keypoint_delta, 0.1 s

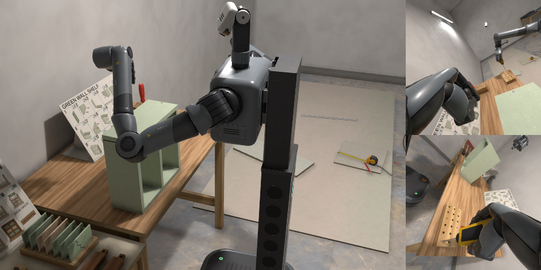R 87 897 2140, -19 97 18, -71 -1 -70, 37, tips 8 19 122, 26 69 124, 6 77 124, -14 63 120. L -293 662 1647, 14 95 28, -15 30 -94, 0, tips 23 -44 81, 23 -47 124, 6 -44 75, -13 -40 67. Base. Camera 1092, -1 48 88, 100 1 0

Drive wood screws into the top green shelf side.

R500485498489500491511500512t512555473i497467485m500480493r499504501 L500500498500500501500500501t500499500i500500500m500500500r500500500 B500500500
